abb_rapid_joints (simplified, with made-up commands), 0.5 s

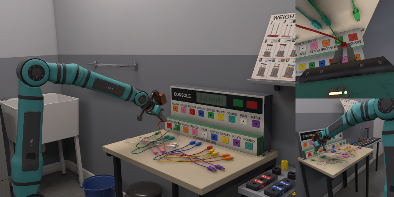R joints -10 3 111 12 19 -15, 808 148 103, 71 20 -67, -27 96 0, 15. Camera 67 -1405 531, 38 91 -18, 92 -39 -4
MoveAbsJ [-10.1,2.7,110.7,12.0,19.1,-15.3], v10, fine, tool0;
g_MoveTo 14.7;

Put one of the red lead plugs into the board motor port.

MoveAbsJ [-13.7,7.4,110.6,6.6,14.2,-7.9], v150, fine, tool0;
g_MoveTo 0.0;
